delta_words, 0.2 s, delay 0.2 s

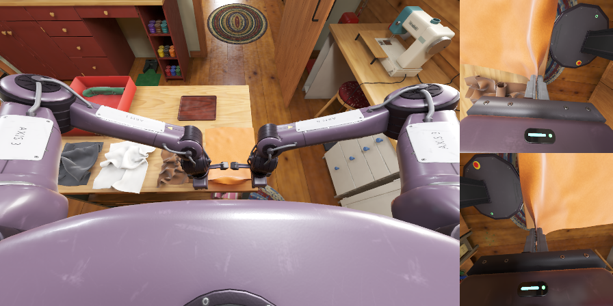R 101 658 223, -1 100 6, -3 -6 100, 3. L -104 658 218, 0 100 6, 4 6 -100, 3. Base. Head 0 63. Camera 749, 0 89 46, 100 0 0

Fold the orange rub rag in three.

R left 3 up 40 near 3 tipaway 2 open 1 L left 3 up 41 near 4 tipaway 2 open 1 B500500500 E500500
